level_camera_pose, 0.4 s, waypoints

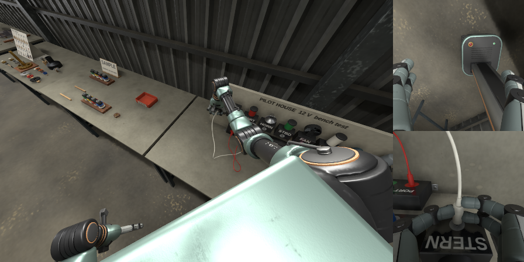R 128 622 599, 4 99 10, -92 0 40, 6, tips 0 -13 129, 12 10 131, -12 11 131. L -301 667 -20, 1 100 0, 93 -1 36, 126, tips 0 75 145, 12 -74 147, -12 -74 147. Base. Head -26 53. Camera 798, 0 80 60, 100 0 0
R532655400504599510408500540006t500500500i500500500m500500500 L425667245501600500593499536126t500500500i500500500m500500500 B500500500 E500500

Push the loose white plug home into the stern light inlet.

R534655403504599510408500540000t500524480i500478485m500478485 L424667245
